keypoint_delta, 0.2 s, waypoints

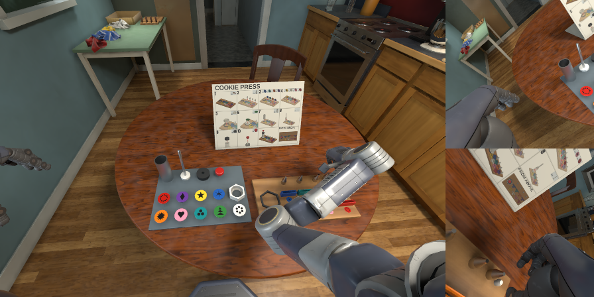R 427 552 409, 32 95 1, -8 1 100, 20, tips 15 23 124, 15 71 125, 7 44 74, -10 40 66, -22 39 60. L -391 310 179, 0 100 0, 8 0 -100, 96, tips 15 12 123, 21 -106 124, 4 -106 125, -13 -107 122, -28 -104 102. Base. Camera 1391, 0 73 68, 100 0 0

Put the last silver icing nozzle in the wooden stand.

R526497502438513497437512497t500501500i500499500m500500500r500500500l500501499 L501500500 B500500500
